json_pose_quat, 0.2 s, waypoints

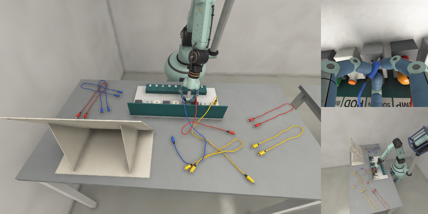R 362 -101 59, 25 -19 -95, 78 62 8, 15, tips 0 -14 133, 17 10 142, -9 10 132. Base. Camera 950 -306 688, -67 6 -74, 11 99 -2
{"arm": {"position": [0.362, -0.101, 0.059], "rotation": [0.155, 0.433, 0.888, -0.032], "gripper": 0.015, "thumb": [0.000, -0.014, 0.133], "index": [0.017, 0.010, 0.142], "middle": [-0.009, 0.010, 0.132]}, "base": [0.000, 0.000, 0.000]}

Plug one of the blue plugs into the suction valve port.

{"arm": {"position": [0.362, -0.101, 0.062], "rotation": [0.154, 0.433, 0.888, -0.032], "gripper": 0.001, "thumb": [0.000, -0.009, 0.129], "index": [0.016, 0.009, 0.142], "middle": [-0.005, 0.003, 0.129]}}
